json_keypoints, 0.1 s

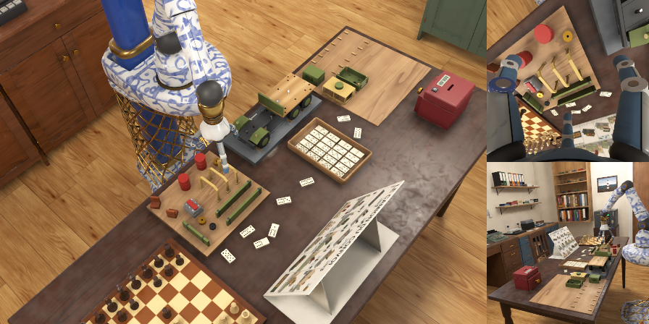R 411 -170 169, 0 -1 -100, 88 48 -1, 142, tips 0 -83 147, 70 41 147, -71 41 147. Base. Camera 1156 -804 1398, -42 42 -80, 76 65 -6
{"arm": {"points": [411.4, -169.5, 288.7, 339.9, -209.2, 169.2, 482.0, -131.2, 168.2], "thumb": [0.0, -82.6, 146.7], "index": [70.4, 40.6, 146.8], "middle": [-70.9, 40.6, 147.1]}, "base": [0.0, 0.0, 0.000]}

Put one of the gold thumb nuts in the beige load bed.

{"arm": {"points": [407.7, -167.2, 285.5, 333.9, -202.5, 166.0, 480.5, -133.3, 165.0], "thumb": [0.0, -79.6, 146.7], "index": [69.4, 39.6, 146.9], "middle": [-68.9, 39.5, 147.1]}, "base": [0.0, -0.1, 0.000]}
